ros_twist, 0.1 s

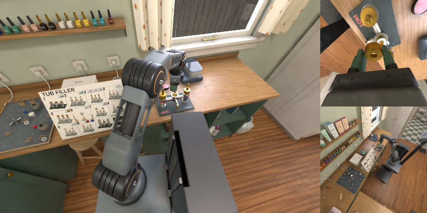R -198 -478 203, 0 0 -100, -14 -99 0, 43. Base. Head -95 52. Camera -67 91 739, -5 -61 -79, -100 9 0

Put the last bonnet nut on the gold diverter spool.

twist: {linear: {x: -0.042, y: -0.046, z: -0.042}, angular: {x: -0.02, y: 0.02, z: 0.06}}
gripper: {position: 0.033}
cmd_vel: {linear: {x: 0.000, y: 0.000}, angular: {z: 0.00}}
head: {pan: 0.00, tilt: 0.00}
